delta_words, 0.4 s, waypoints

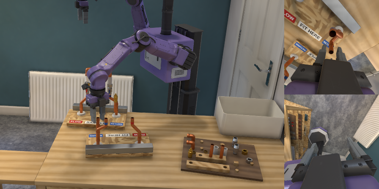R -356 456 2159, 0 100 0, -46 0 89, 94. L -170 738 1371, 0 100 0, -80 0 -60, 34. Base. Camera 878, 2 41 91, 100 -4 0

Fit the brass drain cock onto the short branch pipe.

R right 0 L right 43 up 73 near 10 cw 12 B500500500
